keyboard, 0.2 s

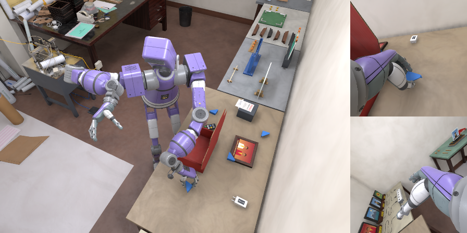R -287 815 582, 43 35 -83, -90 6 -44, 96, tips 15 -12 123, 21 106 124, 4 106 125, -13 107 122. L 83 1211 514, 3 96 -28, -99 0 -11, 28, tips 15 -25 124, 24 -68 125, 6 -68 126, -10 -43 57. Base. Camera 1269, 0 77 64, 100 -1 0

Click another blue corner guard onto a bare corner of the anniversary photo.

L> a3 r12 s2 x15 ring 0 0 -1
